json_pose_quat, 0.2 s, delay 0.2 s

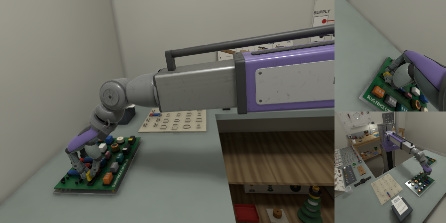R 758 119 54, 2 1 -100, 95 31 2, 3, tips 15 39 121, 24 59 122, 6 56 123, -8 29 64, -17 31 57. Base. Camera 380 432 376, 37 -85 -38, -93 -36 -10
{"arm": {"position": [0.758, 0.119, 0.054], "rotation": [0.008, 0.588, 0.809, 0.009], "gripper": 0.003, "thumb": [0.015, 0.039, 0.121], "index": [0.024, 0.059, 0.122], "middle": [0.006, 0.056, 0.123], "ring": [-0.008, 0.029, 0.064], "little": [-0.017, 0.031, 0.057]}, "base": [0.000, 0.000, 0.000]}

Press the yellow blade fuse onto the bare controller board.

{"arm": {"position": [0.757, 0.119, 0.051], "rotation": [0.011, 0.563, 0.826, 0.018], "gripper": 0.000, "thumb": [0.015, 0.052, 0.116], "index": [0.023, 0.053, 0.120], "middle": [0.006, 0.047, 0.119], "ring": [-0.008, 0.029, 0.063], "little": [-0.016, 0.031, 0.057]}}
